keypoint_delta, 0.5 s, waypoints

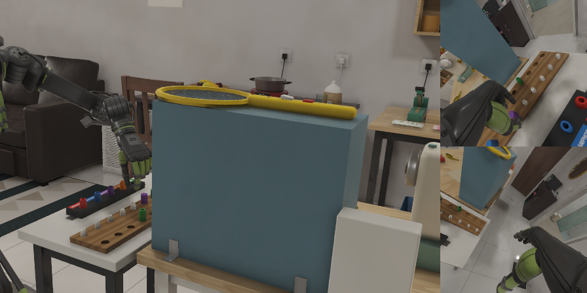R -496 251 1003, 0 100 0, 81 0 -59, 96, tips 15 -12 123, 21 106 124, 4 106 125, -13 107 122, -28 104 102. L -224 463 1230, 1 100 -3, -65 3 76, 19, tips 15 -23 124, 15 -71 125, 6 -43 74, -10 -40 66, -22 -39 59. Base. Camera 538, 1 27 96, 100 -4 0

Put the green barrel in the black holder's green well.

R499500500501500499501500499 L543507398498501503504500496t500500500i500500500m500500500r500500500l501500500 B500500500
